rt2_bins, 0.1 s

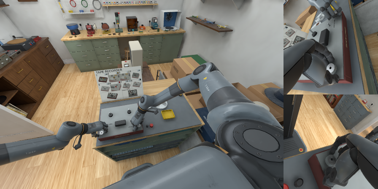R 406 -99 69, 0 -1 -100, -46 89 -1, 20, tips 17 21 107, 26 72 109, 6 44 74, -13 40 66. L 436 159 85, 1 0 -100, -31 95 0, 36, tips 16 -21 124, 26 -73 124, 6 -73 124, -15 -72 121. Base. Head -19 49. Camera 124 -26 753, 62 -22 -75, -33 -94 0

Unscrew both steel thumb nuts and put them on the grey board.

0 128 127 128 128 128 83 201 128 128 128 128 128 128 128 128 128 128 128 128 128 128 128 128 128 85 161 128 128 128 128 128 128 128 128 128 128 128 128 128 128 128 128 128
